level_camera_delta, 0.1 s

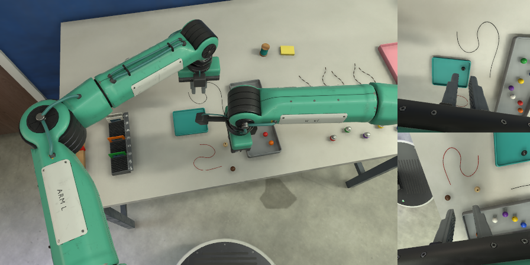R 99 745 296, 0 100 0, -14 0 99, 31. L 1 734 464, 0 100 -1, 100 0 7, 18. Camera 863, 0 92 40, 100 0 0

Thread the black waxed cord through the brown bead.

R481528476500530500500 L542516527501498500500
